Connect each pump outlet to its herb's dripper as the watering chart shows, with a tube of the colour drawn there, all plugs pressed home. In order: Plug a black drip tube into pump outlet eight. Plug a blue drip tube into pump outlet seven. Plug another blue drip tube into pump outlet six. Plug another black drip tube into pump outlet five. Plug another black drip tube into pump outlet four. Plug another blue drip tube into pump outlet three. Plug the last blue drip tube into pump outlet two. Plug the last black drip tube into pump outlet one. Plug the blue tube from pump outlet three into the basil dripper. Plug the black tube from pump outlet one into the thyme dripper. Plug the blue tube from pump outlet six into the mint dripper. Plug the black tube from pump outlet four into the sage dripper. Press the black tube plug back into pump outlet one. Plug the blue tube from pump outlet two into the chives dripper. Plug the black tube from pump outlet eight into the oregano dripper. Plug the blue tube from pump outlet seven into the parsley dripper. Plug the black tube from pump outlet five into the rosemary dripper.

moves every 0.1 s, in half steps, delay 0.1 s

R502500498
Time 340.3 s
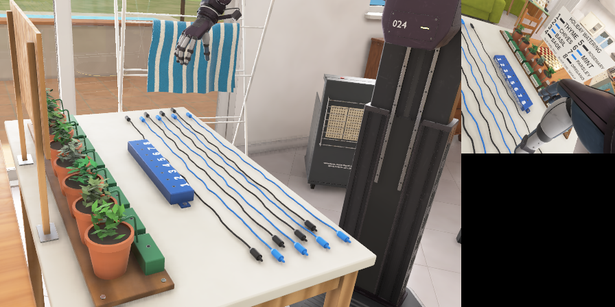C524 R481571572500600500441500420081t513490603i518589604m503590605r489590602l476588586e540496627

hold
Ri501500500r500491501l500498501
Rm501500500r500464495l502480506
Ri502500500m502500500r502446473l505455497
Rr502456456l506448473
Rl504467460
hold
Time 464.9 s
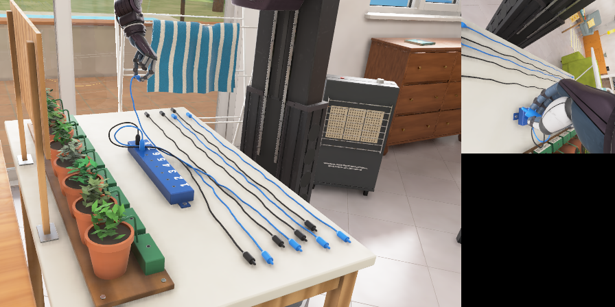C524 R440588571468590469593523471008t513529604i520550605m505550605r492534549l482534544e430505642

R520502440474514520500m499490495r500501499
R520502450476514518500t502519493i498490497m499490496
R520502456476514516500r500501499
R520504456476516516500
R520504454474518516500t502518494i498491497m500491496e512552492
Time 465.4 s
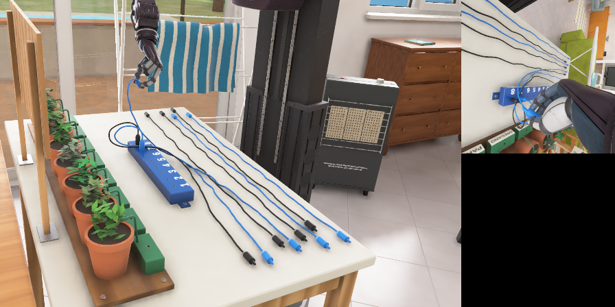C524 R444588557450575457584529454009t513529604i520550606m505550606r492535547l482535543e430514639

R520504452472522518500t501515494i498492497m500493496e520564490
R522504452470524518500t501513496i499494498m500494497e530574492
R522508452470526516500t501510497i499495498m500495498e540582490
R522512454470528516500t501511496m500494498e548586488
R522514454470528516500t501513496i499494498
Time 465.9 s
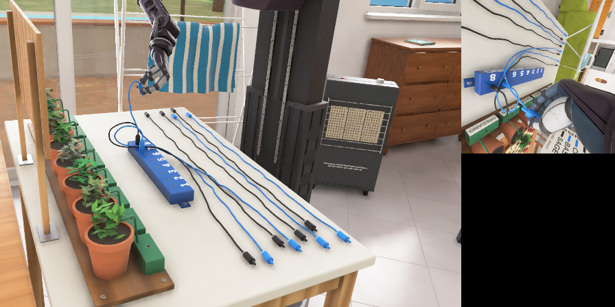C524 R448588545432556452569526432010t513529605i519550605m505551606r492536547l482535543e438533636

R522520454470528514500m500493497
R522526454472528514500t501516494i499492497m500492496
R520534456474530514500
R520540456474530514500t501515495
R520550458474530514500t501516494
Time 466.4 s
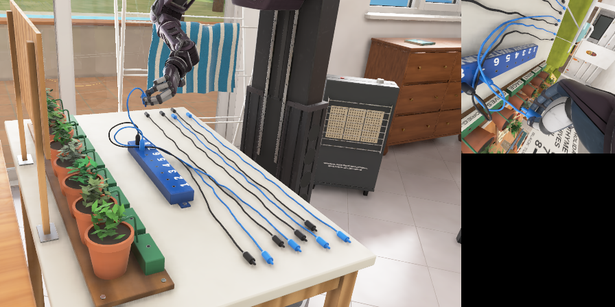C524 R452594534416536460547513413009t513529604i519550605m506551606r492536547l482535543e457554629

R518558458474530512500t502518493i499491497m499491496e584566443
R514562462478528510500e571552437
R512560468484522508500
R508552476490514506500
R506544482
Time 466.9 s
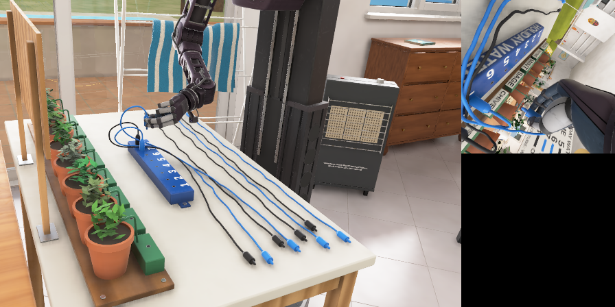C524 R455606527406523474527499404009t513529604i520550605m505551606r492536547l482535543e471565618

R502528490
hold
hold
R502500498
hold
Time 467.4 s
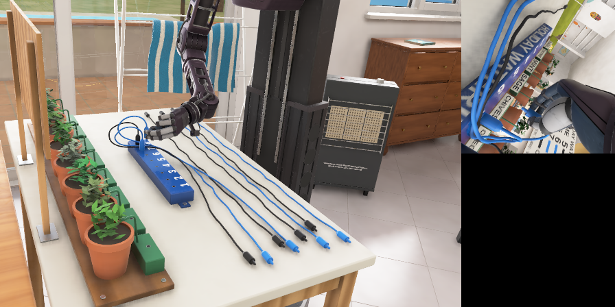C524 R456611524405521476524497403009t513529604i520550605m505551606r492536547l482535543e474567613

hold
Rt501517494
hold
hold
hold
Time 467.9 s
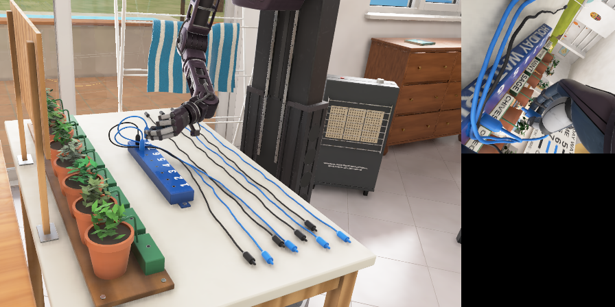C524 R456612524405521476524497403009t512529605i520550605m505550606r492536547l482535543e474567613

hold
Rt502516494i498492497m500492496
hold
hold
hold
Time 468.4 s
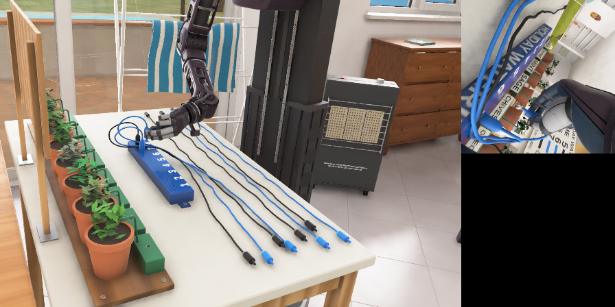C524 R456612524405521476524497403009t513529605i519550605m506550605r492536547l482535543e474567613

Rt501517493
hold
Rt502518493i499491497m499491496
Rt502521492i499490496m499490495
Rt502522491i499489496m499489495
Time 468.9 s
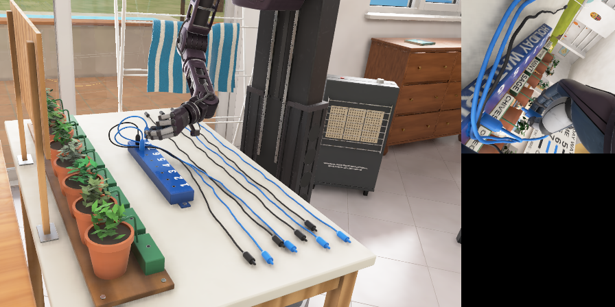C524 R456612524405521476524497403009t513529604i519550605m506551605r492536547l482535543e474567613

hold
hold
hold
Rt502520492i498490496
hold
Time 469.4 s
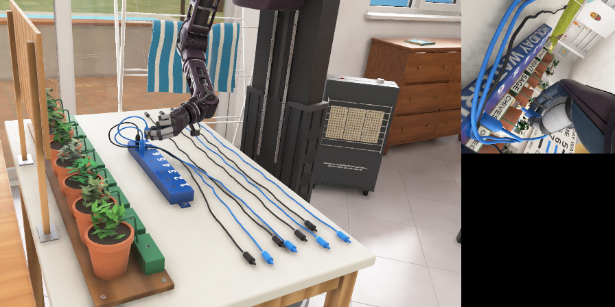C524 R456612524405521476524497403008t512529604i520550605m506551605r492536547l482535543e474567613

hold
hold
hold
hold
Rt503519493i498491497m499490496
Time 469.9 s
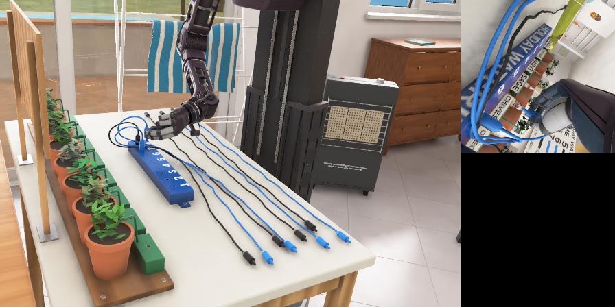C524 R456612524405521476524497403009t512529604i520550605m506551605r492536547l482535543e474567613

hold
hold
Rt502518493
R502506498t502517494i499491497m499491496
R502514500502500500500t501516494i499492497m499492496
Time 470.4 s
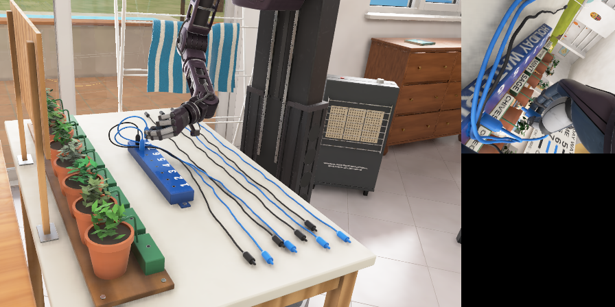C524 R456612524405521476524497403009t513529604i520550605m506550606r492536547l482535543e474567613

R502524498
R502530498t501515495
R502530498i498493498
R500526500t502516494i498492497
R500520500
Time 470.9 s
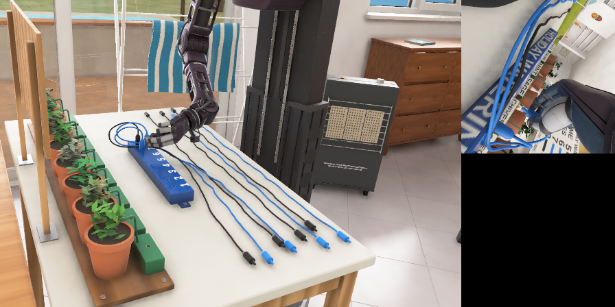C524 R456618524405521476524498403009t513529605i520550605m505550605r492536547l482535543e476568609

R502514498
R502508498t502517494
Rt502519493i499491497m499491496
hold
hold
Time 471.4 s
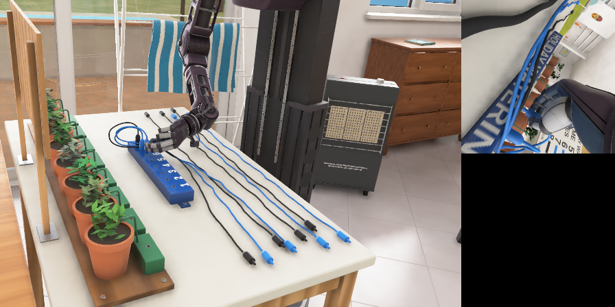C524 R456620525405521476524498403009t513529604i519550605m505550605r492536547l482535543e476568608

hold
hold
hold
R502502498504500504500t501517494m500491496
R502504498504498506500
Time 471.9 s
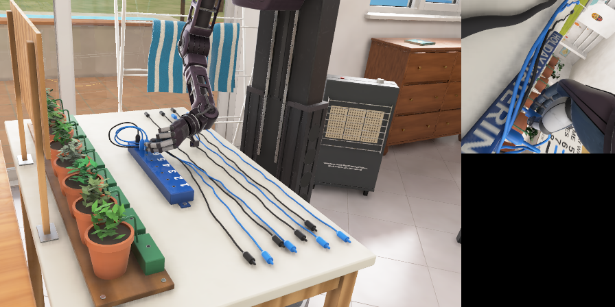C524 R456620525405521476524498403009t513529604i520550605m505550605r492536547l482535543e476568608

R500506498504498506500
R500506498502500502500
R502506498t501517494i498492497m500492496
R502506498t501516494
hold
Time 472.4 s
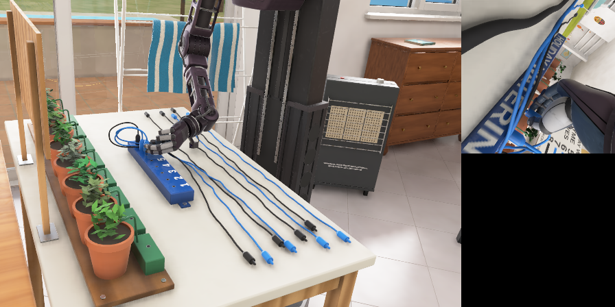C524 R456622524405519476525501403009t513529605i520550605m505550605r492536547l482535543e477568607

hold
Rt502518493m499491496
Rt502519493i499491497
hold
Rt504529486i498486494m499485492
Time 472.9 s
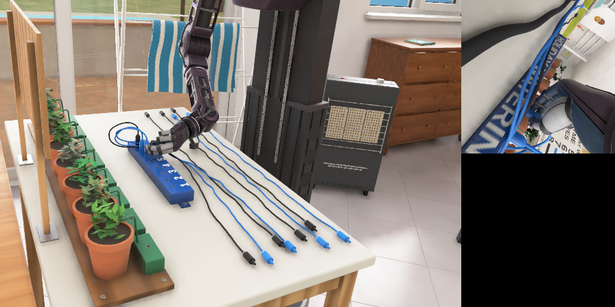C524 R456622524405519476525501403009t512529604i519550605m505550605r492536547l482535543e477568606

Rt506539475i497479490m499480488
R500502498500500498500m500479488
R500504498500500496500t507540473i497478489m501478486
R500506500502500494500t507539474m499479487
R500508500502500494500t506537477i496480490m499480488
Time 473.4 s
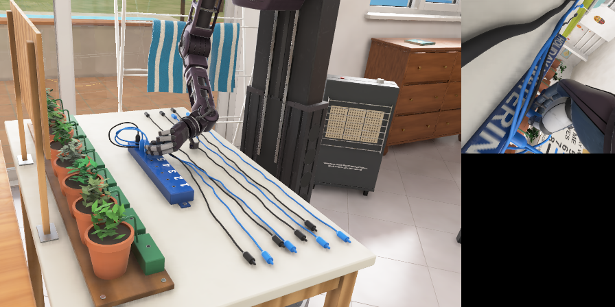C524 R456622524405520476525501403007t512531604i520549605m505551605r492536547l482535543e477568607

R500508500502500494500t506534480i496482491m499481489
R500508500502500494500t506531483i496483492m499482490
R500508502t506529485i496484493m499483491
R500506502502500498500t506528486i496486494
Rt507532483i501484494m502482490
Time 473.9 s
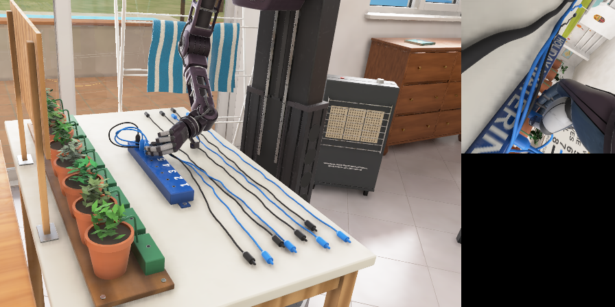C524 R456624525406525476525501403008t510530604i516550605m502550605r492536547l482535543e476568607

Rt507535480i498482492m504481488
Rm502481489
Rt506533482i496483492m499483491
Rt506530484i496484493m498484492
Rt506529486i496485494m499485492
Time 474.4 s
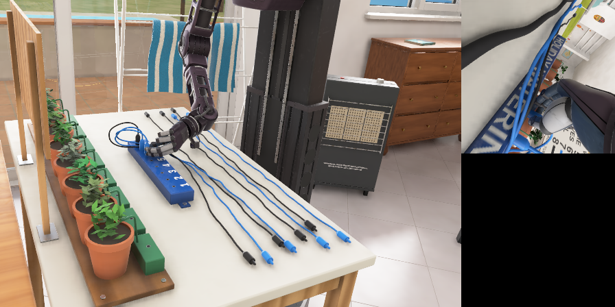C524 R456623524406525476525501403007t511530604i521549605m504550605r492536547l482535543e476568607

Rt506528486i497486494m502484491
Rt506529485m502483490
R498506500i498484493m498485492
Rt505528487i496485494m497486493
Rt506526488i496486494
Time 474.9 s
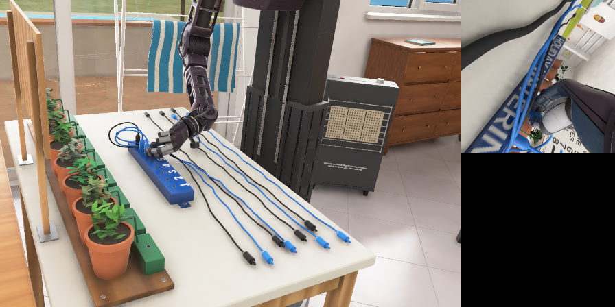C524 R456623524406525476525501403007t512530604i521549605m507550605r492536547l482535543e476568607

R498504502m501485492
Rt507528487m501484492
Rt507529485i499484493
Rt506530485m497486492
Rt506529486i497485494m495487494
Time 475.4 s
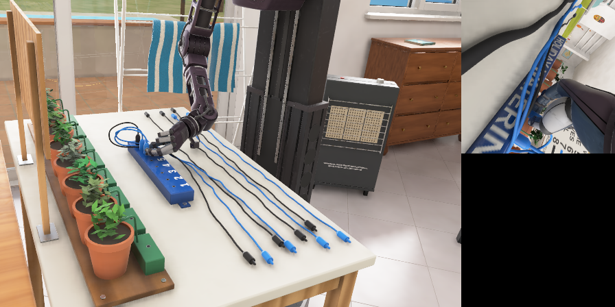C524 R456623525406525476525501403008t512530604i520549605m509550605r492536547l482535543e476568607

R498506502502500498500t506527487i496486494
Rt505520492i497490496m497491496
R498500500t502506499i501496499m502496499
R498496500t501498500i502500500m504501500
Rt500497500i502503500m503503500
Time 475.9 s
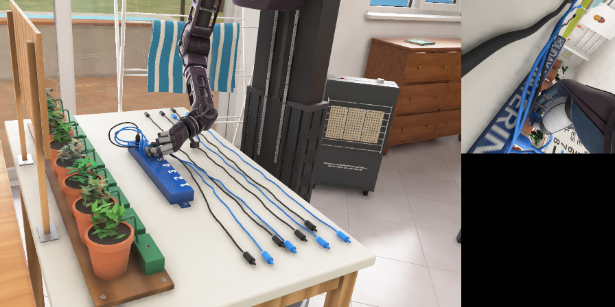C524 R456624525406525476525501403009t511529604i520550605m506551606r492536547l482535543e476568608

R498500500502500498500t500495499i501505499m502505499
R498496500504496486500t500495500i500505500m500505499r500498502l500500502
R498490500508492474500t501497500i499504500m498502500r500498505l500499503
R498486500510488466500i499501500m497500500r500499504
R498486500510486466500i499499500l501497503
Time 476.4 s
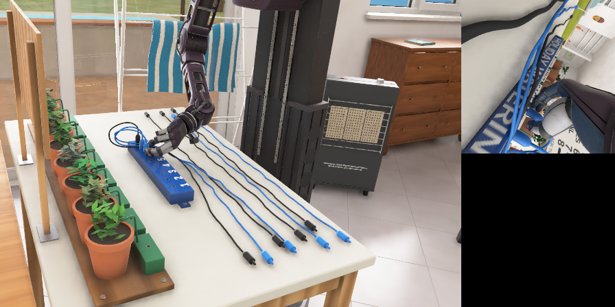C524 R455622525411538474528502404021t512523604i521556605m508556605r492534550l482534545e472566613

R498488498510486466500r500500502l501498503
R498488498512486466500
R496486498512488466500m499500500r500500502
R496488498514488468500r500500502l500500501
R496488498514488468500
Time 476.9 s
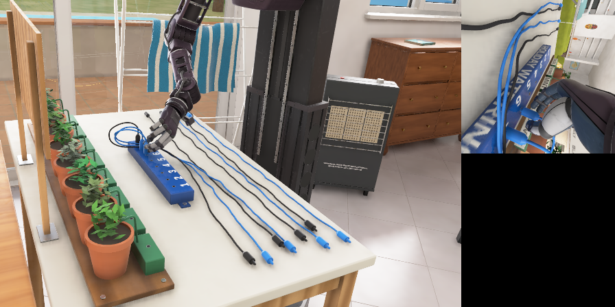C524 R455620525427562470539501408020t512523604i520555605m506555605r492534553l482532548e462562617

R496488498516486466500r500500502
R496490498516486466500l500501501
R496490496518488468500
R496492496518488468500
R496494498518488468500
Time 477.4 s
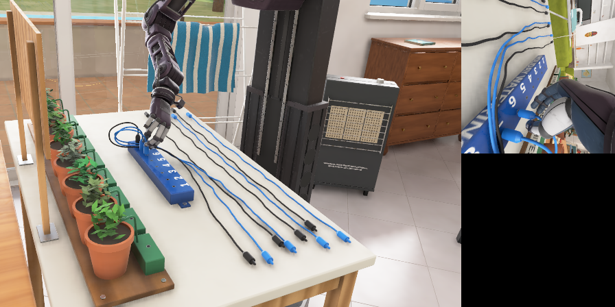C524 R455618525453584474550501413020t512523604i520555605m505555605r492534556l482533550e442550611

R496498498520488468500
R496498498520488470500
R496498496518490474500
R496500498512492482500
R498500498508496490500
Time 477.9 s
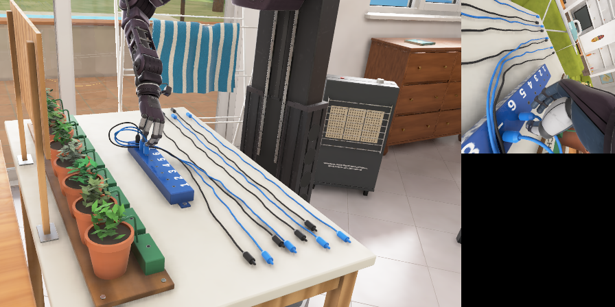C524 R455618525477596484559500419020t512523604i520555605m505555605r492534556l482533550e430537600

hold
hold
hold
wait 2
R500500502t500504500i500495500m500495500
R500500504
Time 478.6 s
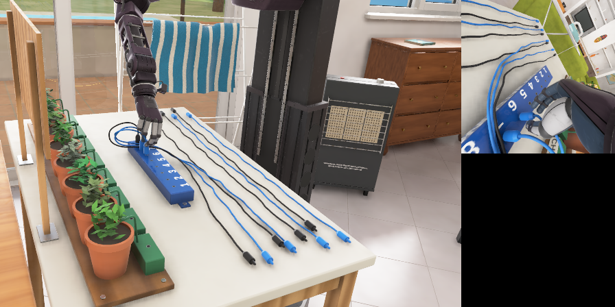C524 R454618525480597486560500420018t513524604i520554605m505555605r492534556l482533550e429535599

Rt500504500i500495500m500495500
Rt500504500i500496500m500495500
Rt500504500
R504502500t500501500m500499500
R504504500t501506498i499496499m500497498r500500499l500500499
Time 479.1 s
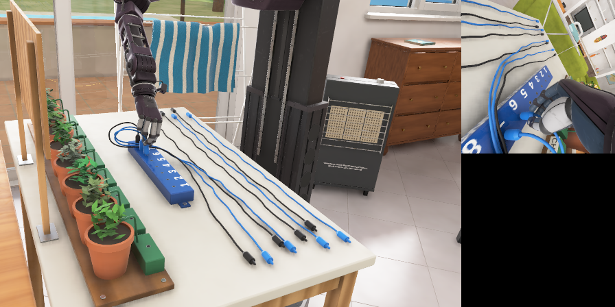C524 R454618525480597486560500420006t513530604i520548606m505548606r492534556l482533550e429535599

R504506500t501506498m500497498r500500498l500500498
R504508500
R502510502t500507498i499496499m500495499r500500498l500500498
R500514502t501508497i499496498m500494498r500500498
R498516504t501510497i499496498l500501498
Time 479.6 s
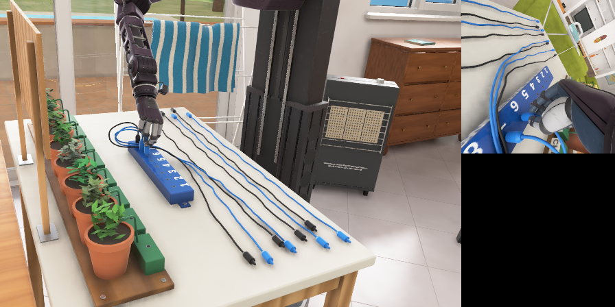C524 R455618525480597485560500420004t512531604i520546605m505548605r492534553l482533548e429536599

R500516502t502511496i499496498m500493496r500501498
R502516502
R502516500t503513496i499495499m499491496
R500516498t503514495r499500499
R496514498t504515495i499494498m499489495
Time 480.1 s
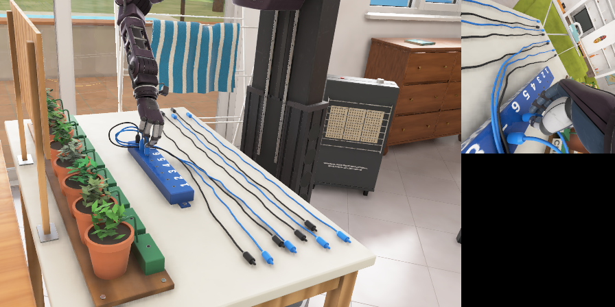C524 R455620525480597485560500420003t511532603i519545605m505549606r492535551l482534546e430537599

Rt504515494
R498508502t505516494i499493497m500488494l500500499
R498508502t505517493m500487493r500501499
Rt505518493i498492497m499486493r500501498l500500498
Rt503520492i497490496m499487494
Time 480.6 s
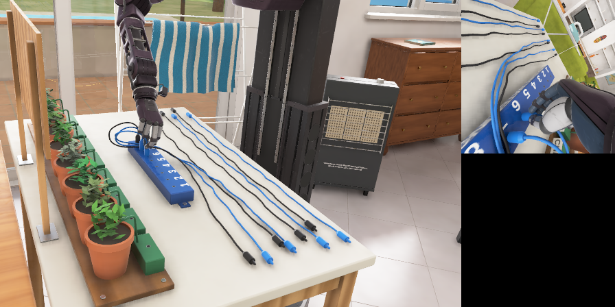C524 R455620525480597485560500420002t513533603i520545605m506549606r491535550l482534545e430537599

Rt502519492i497491496r500501498l500501498
Rt503516493m500488494
R500506500t503514494i498493497m499489494
R500504500t502505498i500500499m500495497r500500501l501498502
R500500500t502494501i501507500m501503499r500498505l501498505
R502498500t501490501i501509500m501505499r500498507l501498506
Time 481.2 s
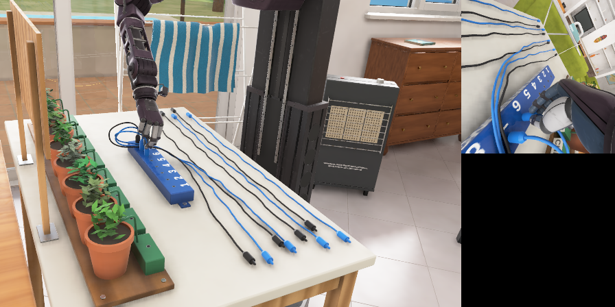C524 R455620525480597485560500420003t512533603i520546605m505550606r491536548l482534544e430537599

R510492504t501489502i500509501m500505500
R520482512t500493501m500504500r500499503l500500502
R532466526502496502500t500498500i500502500m500501500l500500501
R540450540506490502500r500500501e484474528
R532436552512482500500i500499500
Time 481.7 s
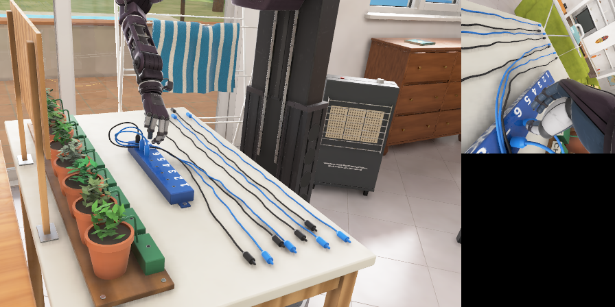C524 R459615529480597486561501421020t513523604i520555605m505556605r491533555l482533550e430537602

R513430564518476500500
R497440574522470500500
R487464580524468498500
R483486578526466496500
R483500572524466496500e484450496
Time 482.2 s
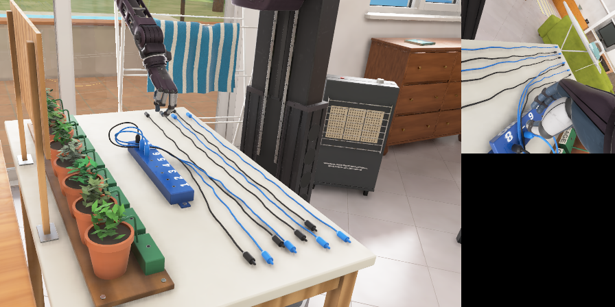C524 R460602549482598499579513441019t513524604i520555605m505555605r491534556l482533550e420516606

R483506566522466496500e494474508
R485508564522464494500e500492518
R486508560520464492500e504504522
R488510558518464490500e504508518
R488510556516464490500
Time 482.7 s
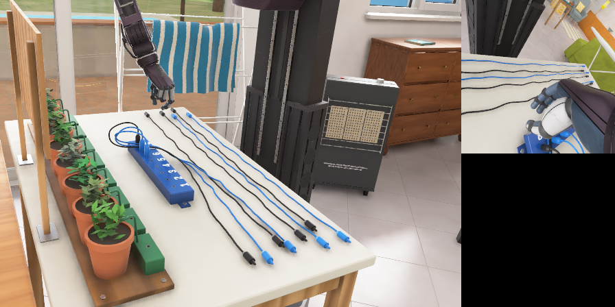C524 R456604566486598511594516470019t513524604i520555605m505555605r491534556l482533550e420514610

R486510556514462490500
R484510558512462490500
R484510560510462488500
R484510560508462488500
R481512564504462486500
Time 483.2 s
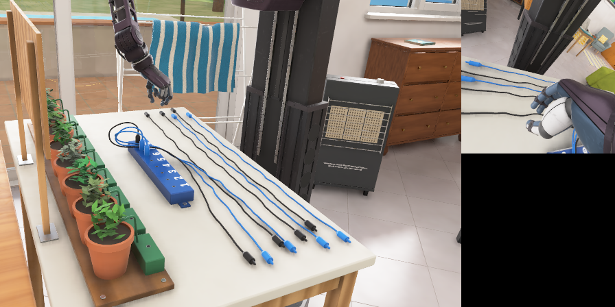C524 R452606581492598516600508504019t513524604i520555605m505555605r491534556l482533550e420514613

R479514570502462486500e510510530
R477516574502462488500
R475522584500462490500
R471532592498462490500
R471540588498466490500
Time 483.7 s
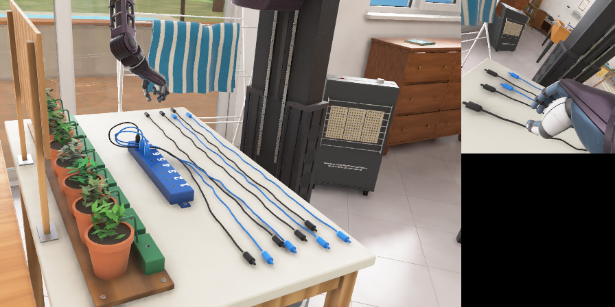C524 R446612601498599514593497536019t513524604i520555605m505555605r491534556l482533550e423516621

R475548574498472492500
R482546554498480496500e512528506
R486542536e512528504
R492528520500496500500
hold
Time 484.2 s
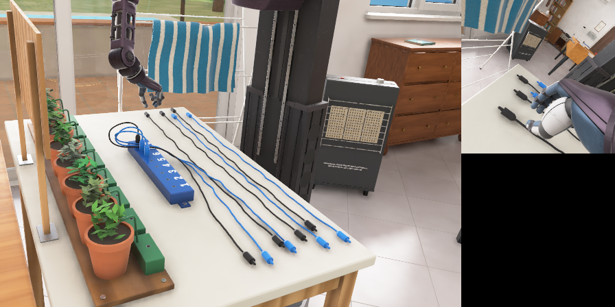C524 R441622614500599513587494549019t513524604i520555605m505555605r491534556l482533550e425522622

R500502500
hold
hold
R496506512
R490516524
R486524530500502500500
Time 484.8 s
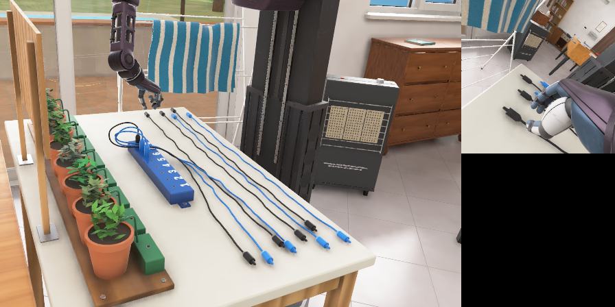C524 R440624616500599513587494549019t513524604i520555605m505555605r491534556l482533550e426523623

R486530528500504502500
R492532518
R498532508500502500500
R500524500
R500516500
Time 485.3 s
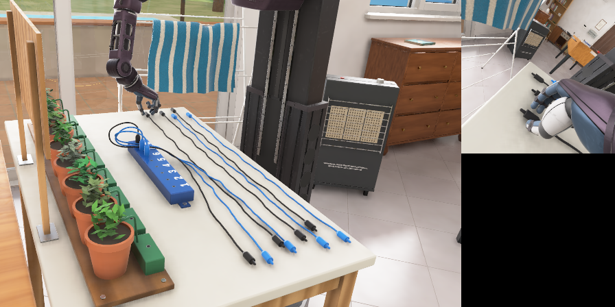C524 R438631620500599513588494548019t513524604i520555605m505555605r491534556l482533550e428527622

hold
R502504500
Rt500499501
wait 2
Rt500503500i500496500m500495500
Rt501506499i499496499m500497499
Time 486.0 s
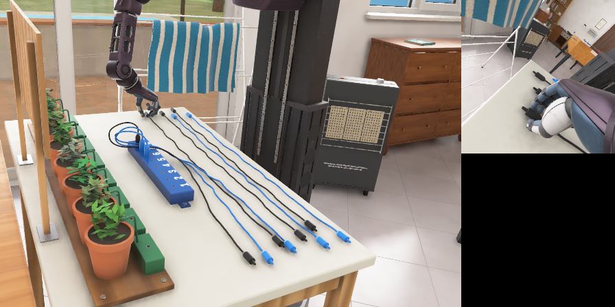C524 R438632620500599512588494548018t513525604i520555605m505555605r491534556l482533550e428529621

Rt502523491i498488496m499489495r500500498l500501499
Rt505538479i497481491m499483490l501500498
Rt506538476i497479490m499481489r500500497
Rt506536477l501500498
Rr500500498l500500498
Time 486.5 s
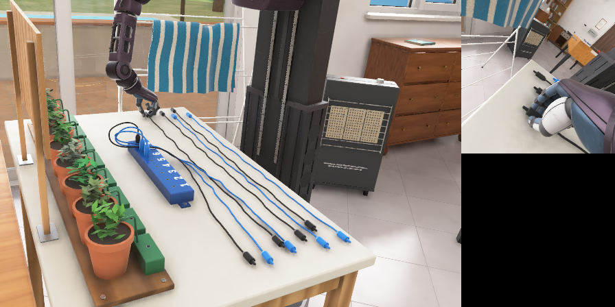C524 R437633620500599512588494548008t513530603i519550604m505550604r492534554l482533548e428529621

Rt505535479i497480491m499482491r500500498l500500498
R504500500t504532482i497482492m500484492r500500498l500500498
R504494500t503528485i498485493m499486493r500500498
R504484498t502523489i499488495m500489495r500500498l500501498
R504472496t502520492i500489496m503491496r500500498
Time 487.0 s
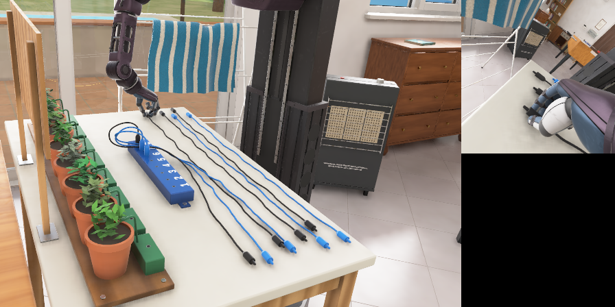C524 R438632620500599513588494548008t513530603i519551605m503550604r492533550l482533545e428528621

R504462494t501518493m501492496r500501498
R506454494t500515494i499491496m499493496l500501499
R504452494t500514495i499492497m499494497r500501499
R504454494r500501499l500501499
R504466496t502521491i499489496m500490496
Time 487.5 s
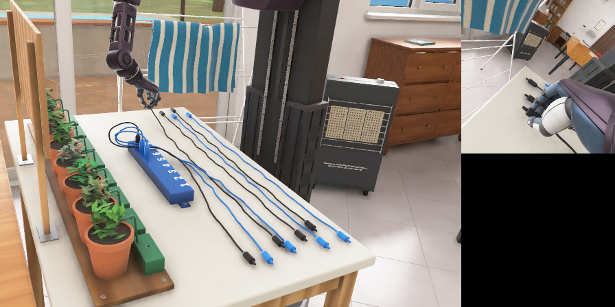C524 R438622619500599513588494548009t513529604i519550604m505550604r492534548l482535543e426520627

R502482496t503526488i498487495m500488494r500501499
Rt503528486i498486494m499487493
Ri498485494m498486493r500501499
Rt503527487
Rt503526488m501487494
